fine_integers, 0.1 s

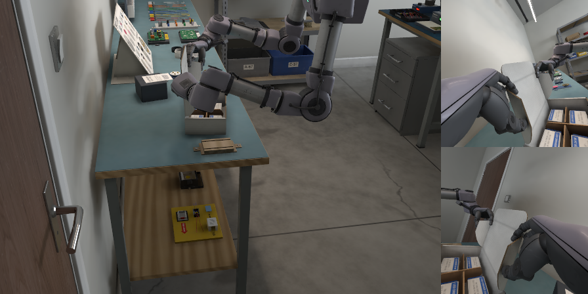R 466 -117 164, 10 71 -70, 55 55 63, 36, tips 14 11 124, 24 81 125, 5 44 75, -11 40 66, -27 38 60. L 467 115 164, 9 -70 -70, -54 56 -63, 35, tips 14 -12 124, 23 -80 125, 5 -44 74, -11 -40 66, -27 -38 60. Base. Camera 348 1519 771, 1 -86 -51, -100 -1 0
46624,-11691,16409,-8548,-26480,-11541,3566,1445,1144,12430,2353,8055,12546,500,4365,7459,-1130,4012,6636,-2707,3779,5985,46712,11514,16418,8413,-26537,11426,3514,1413,-1169,12417,2346,-7973,12543,500,-4392,7437,-1134,-4033,6562,-2705,-3767,6005,0,0,0

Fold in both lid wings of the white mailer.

46349,-10955,16661,-9624,-24938,-13154,3336,1707,1375,12435,2417,8064,12525,500,4372,7397,-1152,3996,6569,-2738,3773,5925,46436,10744,16651,9457,-24990,13077,3351,1762,-1419,12419,2337,-8128,12593,500,-4393,7448,-1114,-4035,6642,-2679,-3735,5971,-14,-26,2
